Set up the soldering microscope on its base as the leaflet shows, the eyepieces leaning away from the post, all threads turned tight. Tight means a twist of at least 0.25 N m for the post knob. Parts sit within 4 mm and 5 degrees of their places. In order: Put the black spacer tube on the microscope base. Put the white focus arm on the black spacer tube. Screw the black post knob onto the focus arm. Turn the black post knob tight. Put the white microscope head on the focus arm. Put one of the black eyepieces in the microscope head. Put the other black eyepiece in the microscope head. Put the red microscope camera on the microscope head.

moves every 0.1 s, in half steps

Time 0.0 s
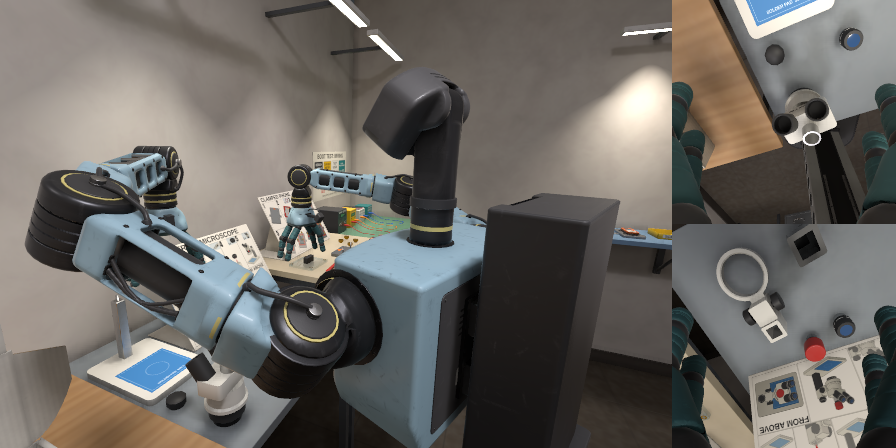C513 R474577488500600500428500430112t519434631i519566631m481566631r481434631e549532473 L411565415500600500571500570112t519566631i519434631m481434631r481566631e428522341

R502498499 L502498499
R502494499 L502494499
R502484499e496486500 L502484499e500486504
R504468498e497470499 L504468498e499470503
R503452496e497454499 L504452498e500454504
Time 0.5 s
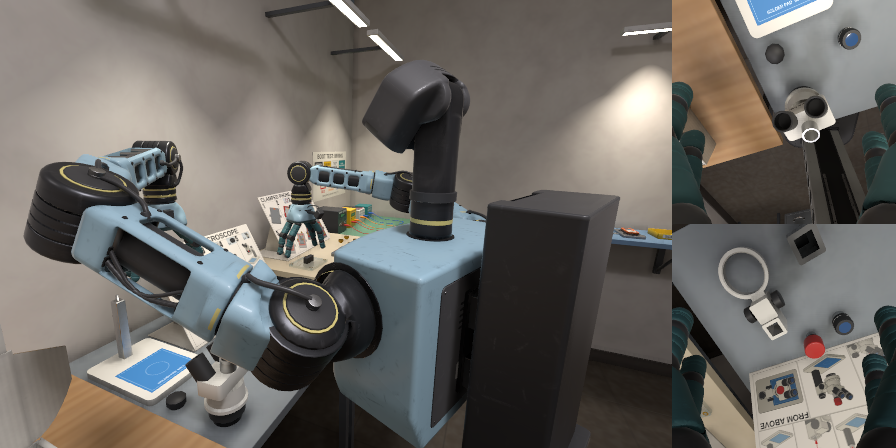C513 R474573488500600500428500430112t519434631i519566631m481566631r481434631e549530473 L411562415500600500571500570112t519566631i519434631m481434631r481566631e428520341

R503438496e495448498 L503438496e503448505
R502436499e494446496 L501436497e503446505
R502442499e495448498 L502440499e501448506
R502446499e495448498 L502446499e501448506
R502448499e497450499 L502448499e500448504
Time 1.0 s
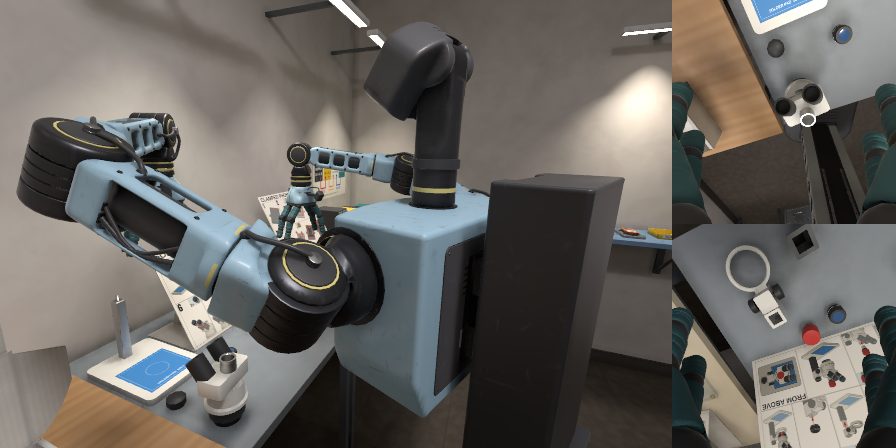C513 R474561488500600500428500430112t519434631i519566631m481566631r481434631e548518473 L411549415500600500571500570112t519566631i519434631m481434631r481566631e429508341

R504444498e496448497 L502444499e500446504
R504446498e497448499 L504446498e500448504
R504446498e496448497 L504446498e500448504
R502450499e495450498 L504450498e500450504
R501458497e496454500 L502458499e499452503
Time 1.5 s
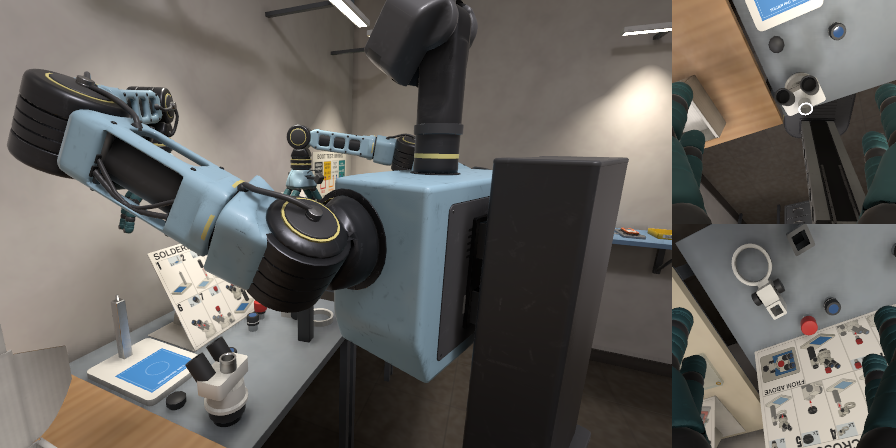C513 R474549488500600500428500430112t519434631i519566631m481566631r481434631e549507473 L411537415500600500571500570112t519566631i519434631m481434631r481566631e429497341

R501472497e496468502 L502472499e497466504
hold
hold
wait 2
R504498498
hold
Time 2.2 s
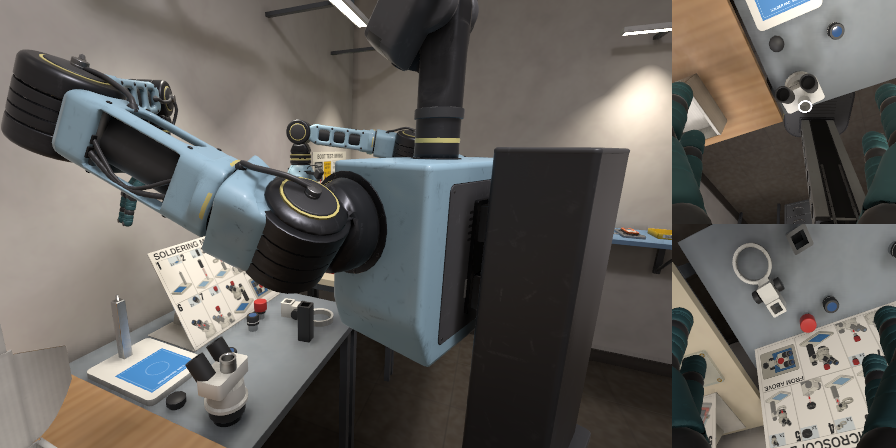C513 R474547488500600500428500430112t519434631i519566631m481566631r481434631e549503473 L411535415500600500571500570112t519566631i519434631m481434631r481566631e428492341

B502498501
B508494502
B517488505
B527482508
B535476510
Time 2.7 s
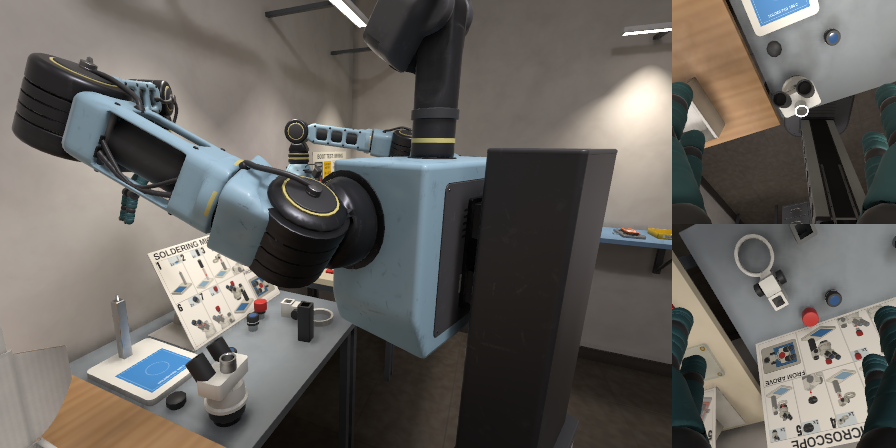C513 R471546493500600500429500429112t519434631i519566631m481566631r481434631e546503481 L409535419500600500571500571112t519566631i519434631m481434631r481566631e427492347

B541471511
B546467513
B550465515
B552463515
B553463515
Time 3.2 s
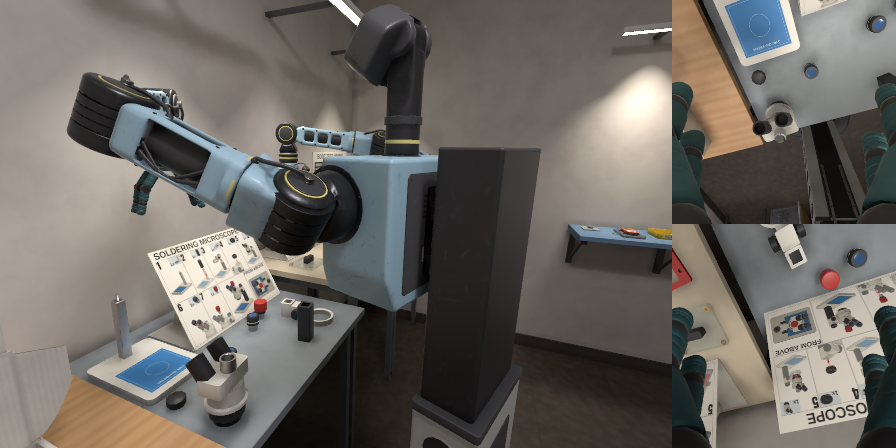C513 R460547520500600500433500426112t519434631i519566631m481566631r481434631e535503510 L401535443500600500567500574112t519566631i519434631m481434631r481566631e423492370

B552464515
B549466515
B545468513
B540472511
B533477509
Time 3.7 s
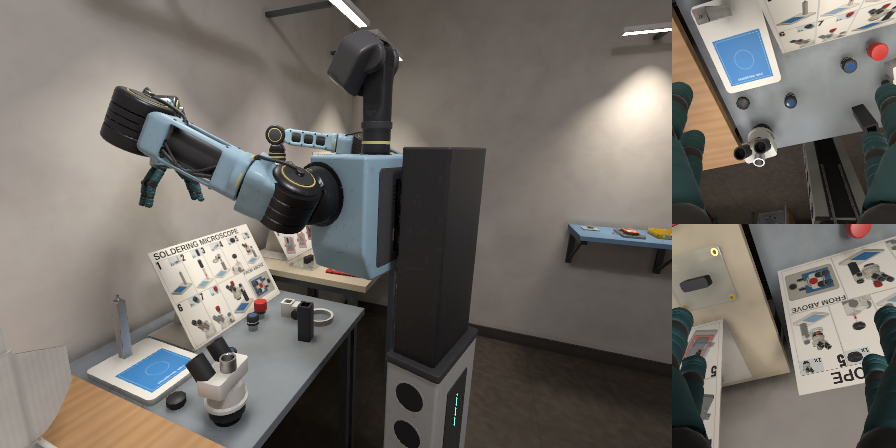C513 R447547546500600500436500423112t519434631i519566631m481566631r481434631e523503539 L392535466500600500563500577112t519566631i519434631m481434631r481566631e418492393

B525482507
B516488505
hold
hold
hold
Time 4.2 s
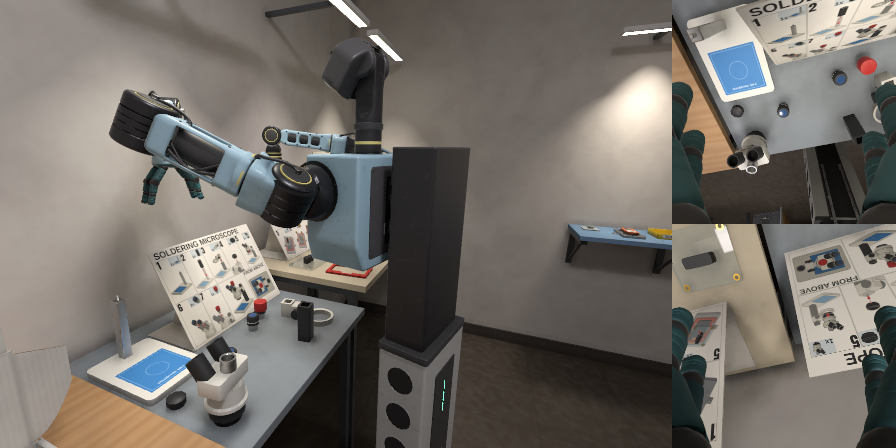C513 R443547553500600500438500422112t519434631i519566631m481566631r481434631e519502548 L389535473500600500562500578112t519566631i519434631m481434631r481566631e416492400

hold
hold
hold
hold
hold
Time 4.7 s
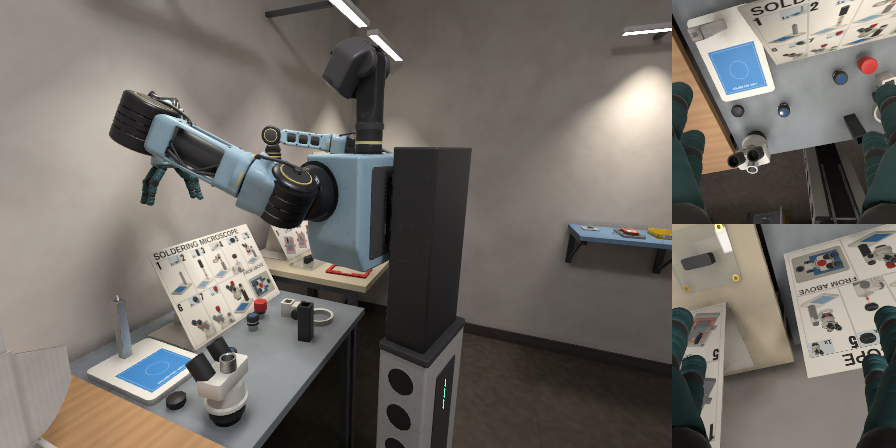C513 R443547553500600500437500422112t519434631i519566631m481566631r481434631e519503547 L389535472500600500562500578112t519566631i519434631m481434631r481566631e416492401

hold
L521512498500502500500t500489500i500511500m500511500r500489500
R502500499 L540528500500506500500t500488500i500512500m500512500r500488500
L568550502500510500500t500489500i500511500m500511500r500489500
L589564500500512500500t500489500i500511500m500511500r500489500
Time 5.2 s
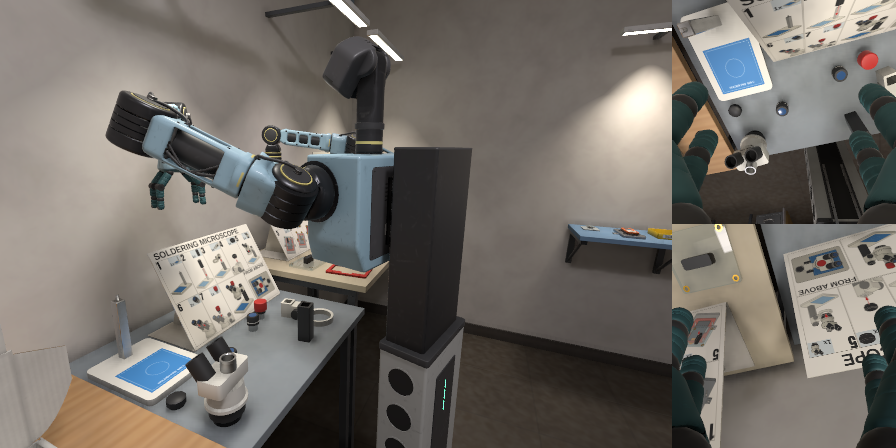C513 R443547552500600500438500422112t519434631i519566631m481566631r481434631e519503547 L395539472500600500564500577093t519554631i519445631m481445631r481555631e415493398

L605574499500512500500t500489500i500511500m500511500r500489500
L610576501500514500500t500489500i500511500m500511500r500489500
L610578501501514497500t500489500i500511500m500511500r500489500
L611580502501514497500t500496500i500510500m500510500r500490500e496508511
L610580501501514497500t500496500i500504500m500504500r500496500
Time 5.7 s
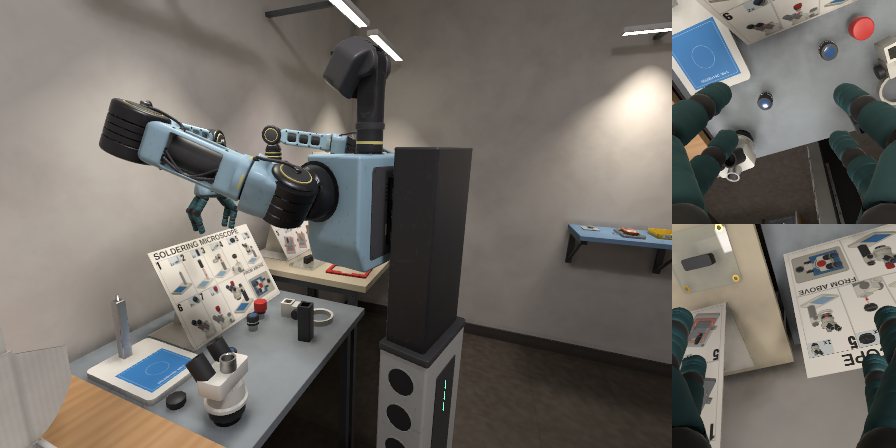C513 R443547552500600500438500422112t519434631i519566631m481566631r481434631e519503547 L417556473499600500572501570063t519539631i519460632m481460632r481540632e414496396

L612580500499514498500t500500499i500500499m500500499r500500499
L612580500499516498500t500493499i500508499m500508499r500492499
L612580500501514497500t500498500i500502500m500502500r500497500
L611580502502514499500t500493500i500511499m500511499r500489499
L612580500502514499500t500501500i500499500m500499500r500501500
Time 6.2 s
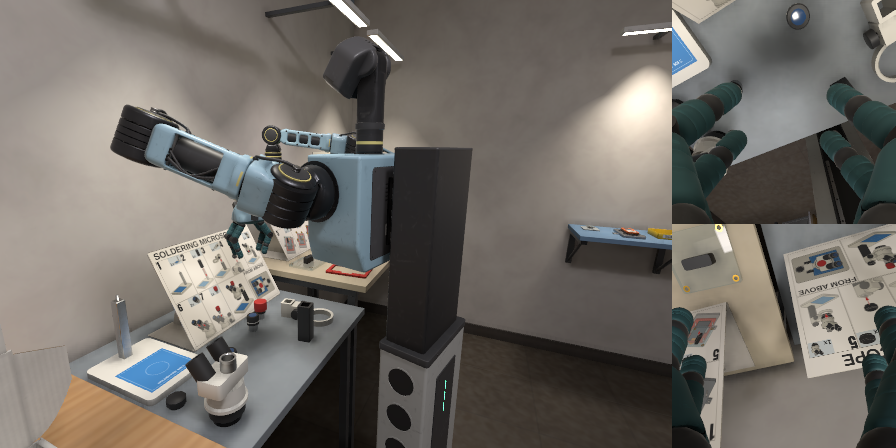C513 R443547552500600500438500422112t519434631i519566631m481566631r481434631e519503547 L441574473499600500579501562052t519534631i519466631m481466631r481533631e414498405

L612580500502516499500t500502500
L612580500501516497500e515520589
L611580502501516497500
L610580501501514497500
L601578501502514499500r500501500
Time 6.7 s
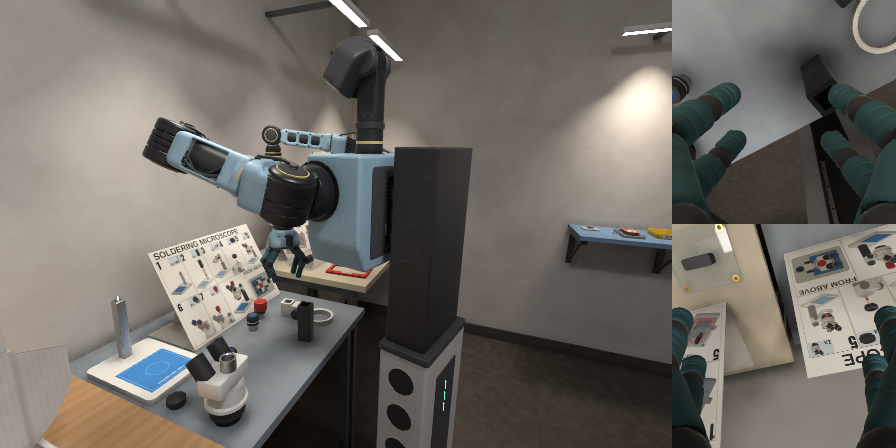C513 R443547552500600500438500422112t519434631i519566631m481566631r481434631e519503547 L465591474500600499585501552055t519536631i519465631m481465631r481535631e417503425

L588572501502512499500
L563560500
L538548499502504499500
L515528499
L505514497
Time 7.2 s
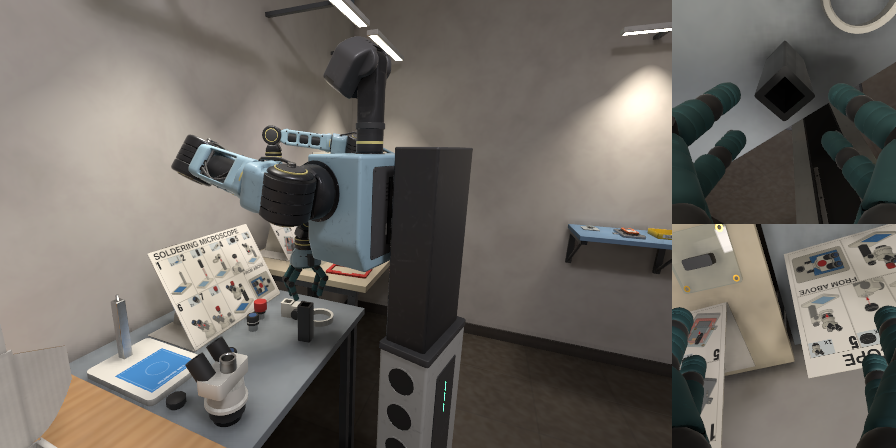C513 R443547553500600500438500422112t519434631i519566631m481566631r481434631e519503547 L477604474500600500588501547055t519536631i519465631m481465631r481536631e423510438

hold
L501500497
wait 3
L501498497
hold
hold
L501512497t500495500i500505500m500505500r500495500
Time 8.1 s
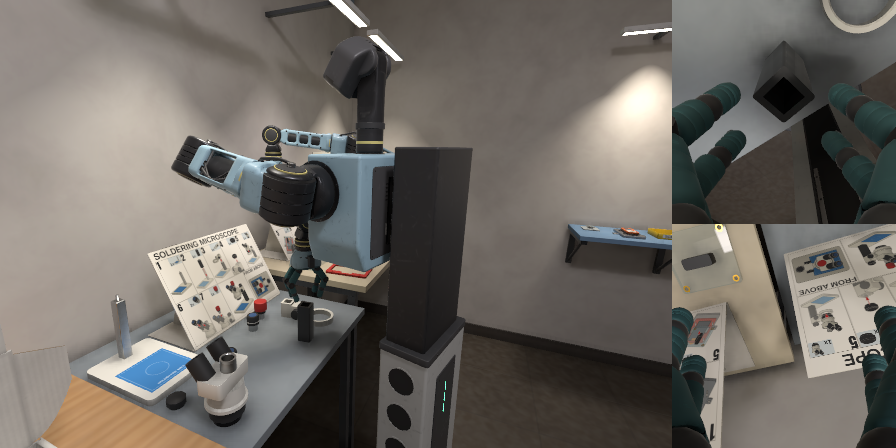C513 R443547553500600500438500422112t519434631i519566631m481566631r481434631e519503547 L477604474500600500588500547055t519536631i519465631m481465631r481536631e423510438

L500528500
L500544500t500495500i500505500m500505500r500495500
L500552500t500495500i500505500m500505500r500495500
L499546498t500495500i500505500m500505500r500495500
L501534497t500495500i500505500m500505500r500495500
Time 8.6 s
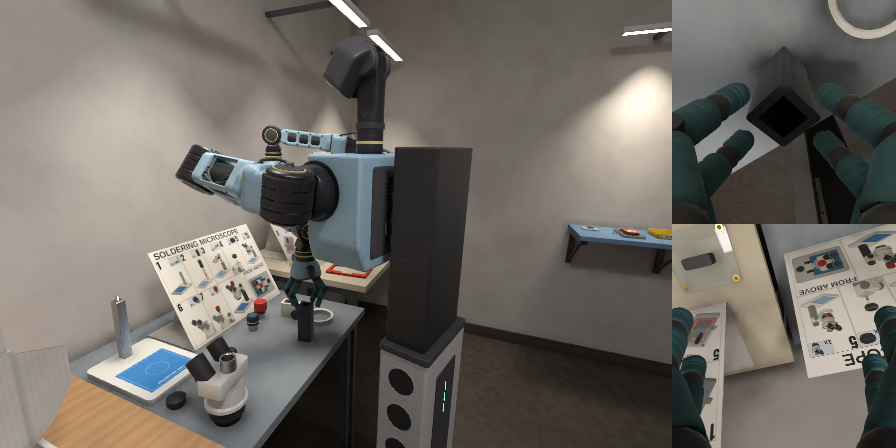C513 R443547553500600500438500422112t519434631i519566631m481566631r481434631e519503547 L477612474500600500588500547042t519529631i519471631m481471631r481530631e424516441

L501518497t500495500i500505500m500505500r500495500
L501508497t500495500i500505500m500505500r500495500
Lt500495500i500505500m500505500r500495500
Lt500495500i500505500m500505500r500495500
Lt500495500i500505500m500505500r500495500
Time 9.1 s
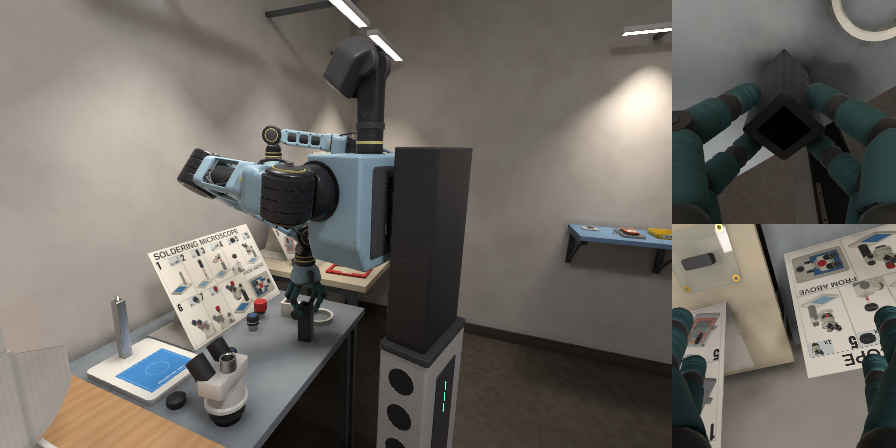C513 R443547553500600500438500422112t519434631i519566631m481566631r481434631e519503547 L477615474500600500588500547026t519520631i519478631m481478631r481522631e424517441

Lt500495500i500505500m500505500r500495500
Lt500499500i500505500m500505500r500495500
Lt500501500i500501500m500505500r500495500
Lt500498499i500502499m500502499r500499499
Lt500487496i500516494m500515494r500485494
Lt500480492i500527487m500526487r500474487
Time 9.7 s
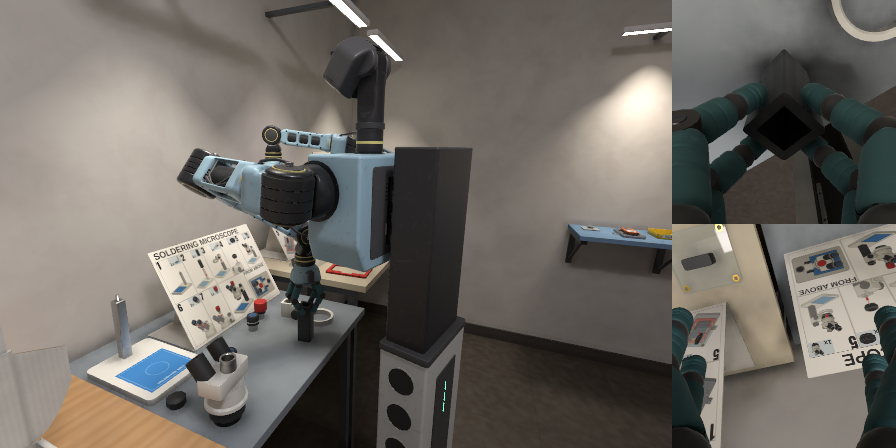C513 R443547553500600500438500422112t519434631i519566631m481566631r481434631e519503547 L477615474500600500588500547018t519517631i519483631m481483631r481517631e424517441

Lt500481492i500528487m500527487r500473487
hold
Li500527487m500525487r500476488
hold
L499494498
L491480496
L476460492
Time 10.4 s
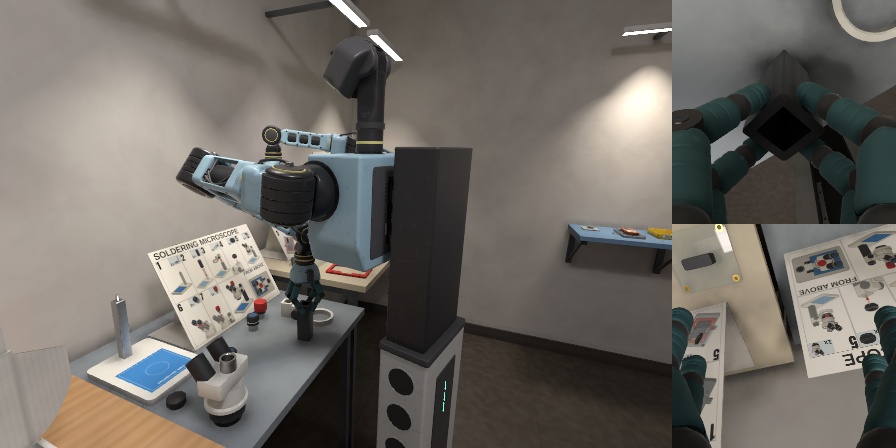C513 R443547553500600500438500422112t519434631i519566631m481566631r481434631e519503547 L477615474500600500588500547015t519515630i519484631m481485630r481515630e424517441

L445444483500502500500
L417432477t499482492i500528485m500527486r500474486e456442412
L396428472500504500500t499480490i500531482m500530483r500470483e455440393
L388428469t499478488i500534479m500533479r500467480e461446383
L385430468498504501500t499477488i500535478m500534478r500466479e468458379
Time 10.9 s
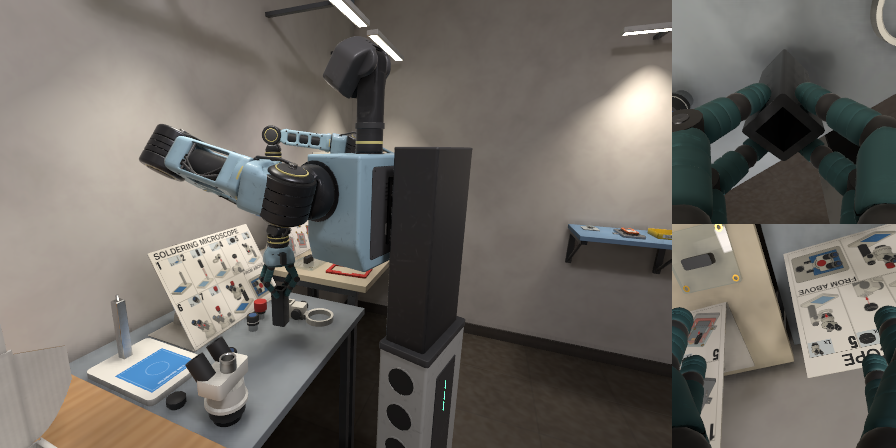C513 R443547552500600500438500422112t519434631i519566631m481566631r481434631e519503547 L457599469500600501589499545014t519514630i519484630m481485630r481514630e415505422

L385430468498504501500e477470379
L386430470498504501500e486478384
L386428470498504501500e494486391
L385428468498504501500e502490401
L385428468498504501500e506492410
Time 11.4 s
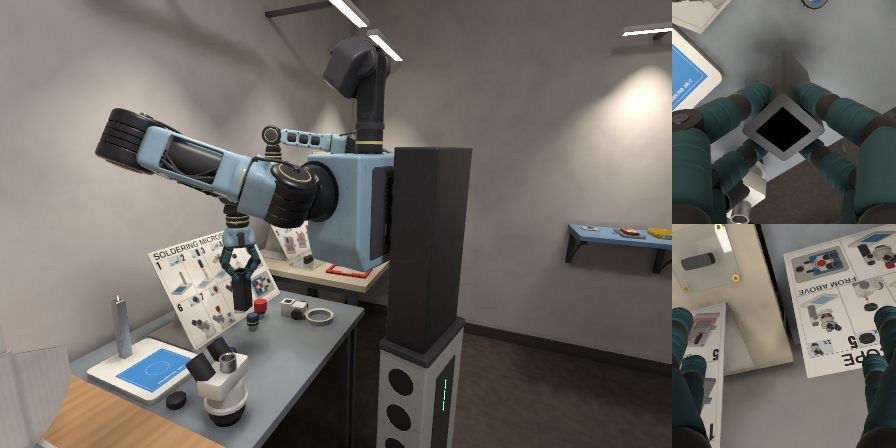C513 R443547552500600500438500422112t519434631i519566631m481566631r481434631e519503547 L432584463501600501590499543014t520514630i519484630m481485630r481514630e412500396

L386430470498504501500
L386430470498504501500
L385432471498504501500
L382434470499504503500
L381440468499504503500
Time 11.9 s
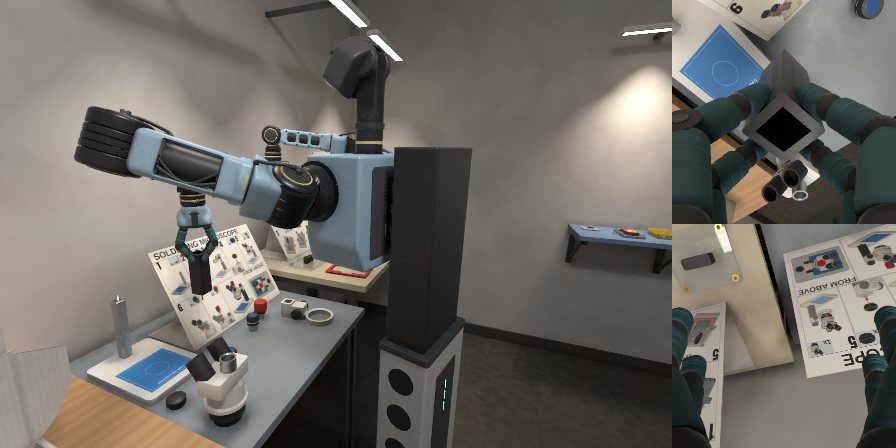C513 R443547552500600500438500422112t519434631i519566631m481566631r481434631e519503547 L407570456501600501592499540014t520514630i519484630m481485630r481514630e414501381

L378448467499504503500e504500487
L374458467498504501500e500500500
L371468466499504503500e496500511
L368480465499504503500e493504521
L370490464499504503500e489506532
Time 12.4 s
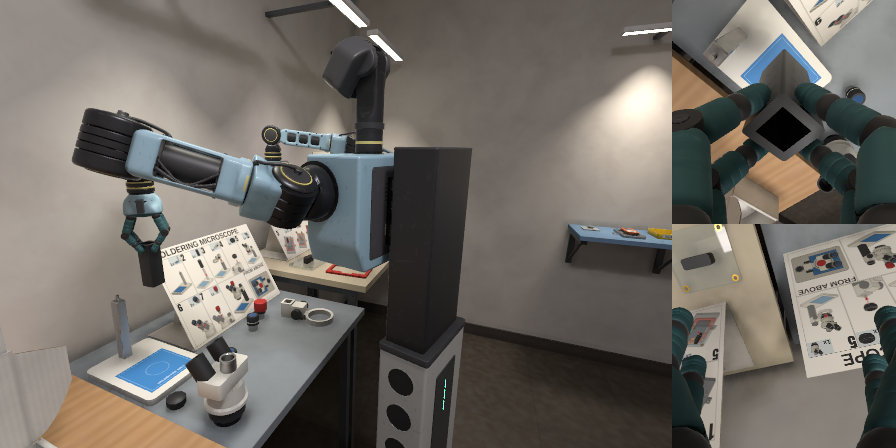C513 R443547552500600500438500422112t519434631i519566631m481566631r481434631e519503547 L379563449501600501593499537014t520514630i519484630m481485630r481514630e414502380

L381500468499504503500i501536478m501534479r501466479
L402508473
L433518482499502503500i501536478m501534478r501466479
L461524488
L484520495
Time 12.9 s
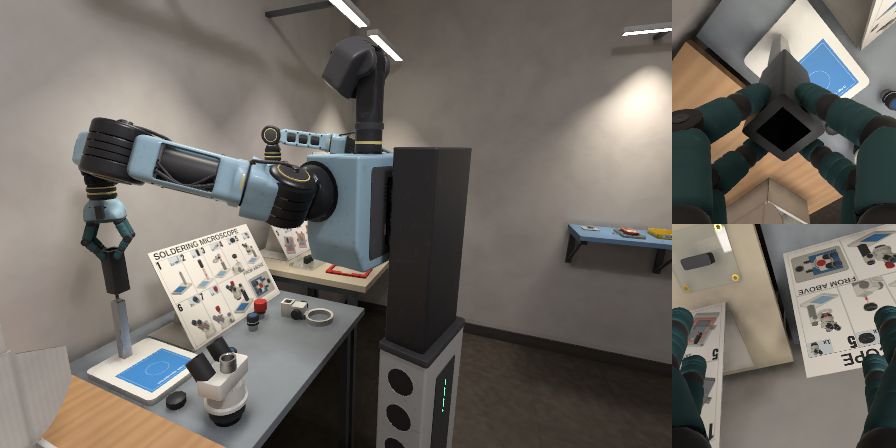C513 R442547552500600500438500422112t519434631i519566631m481566631r481434631e519503547 L361566444501600500594499535014t520514630i519484630m481485630r481514630e412504386

Lt498478489i501536477m501534478r501466478
Li501536477m501534478r501466478
Li501536477m501534478r501466478
Li501536477m501534478r501466479
Li501536477m501534478r501466479
Li501536477m501534478r501466479
L505496502i501536477m501534478r501466479
Li501536477m501534478r501466479
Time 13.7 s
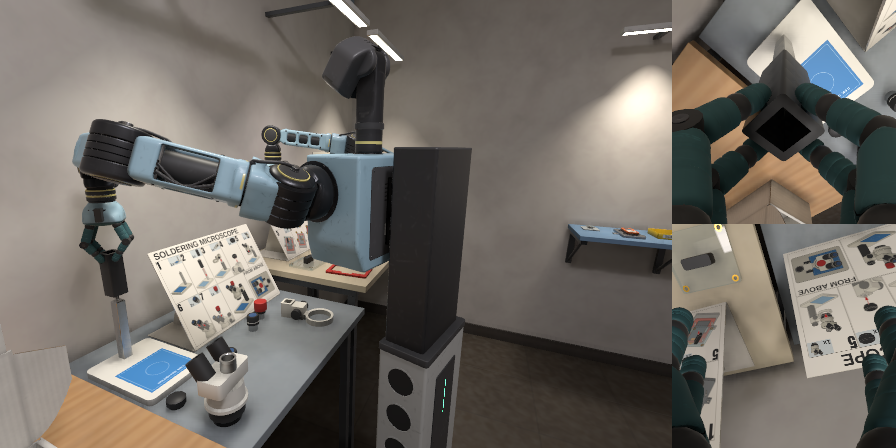C513 R443547552500600500438500422112t519434631i519566631m481566631r481434631e519503547 L361567444500600500594500535014t519514630i519484630m481485630r481514630e412505387

Li501536477m501534478r501466479
Li501536477m501534478r501466479
L504496500i501536477m501534478r501466479
Li501536477m501534478r501466479
Li501536477m501534478r501466479
L504502500i501536477m501534478r501466479
L506512499499502503500i501536477m501534478r501466479
L506520499i501536477m501534478r501466479
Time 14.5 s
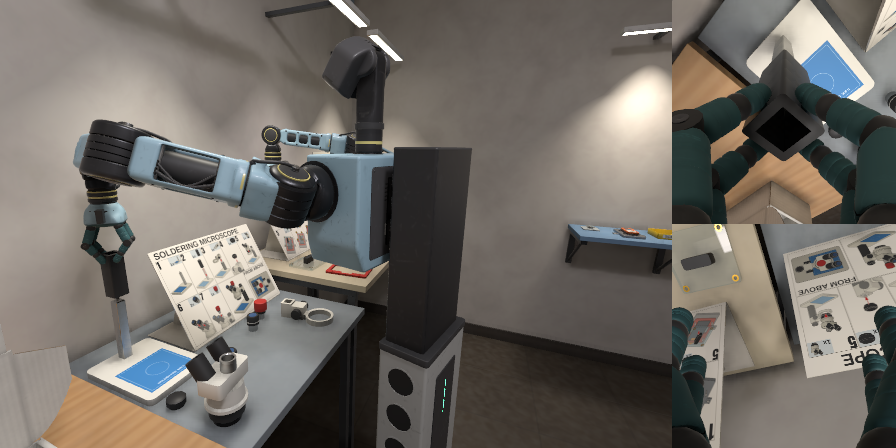C513 R443547552500600500438500422112t519434631i519566631m481566631r481434631e519503547 L361569444500600500594500535014t519514630i519484630m481485630r481514630e412505387

L504522498499502503500i501536477m501534478r501466479e496518500
L504520498i501536477m502534478r502466479
L504516498i502536477m502534478r502466479
L504510500i502536477m502534478r502466479
Li502536477m502534477r502466478
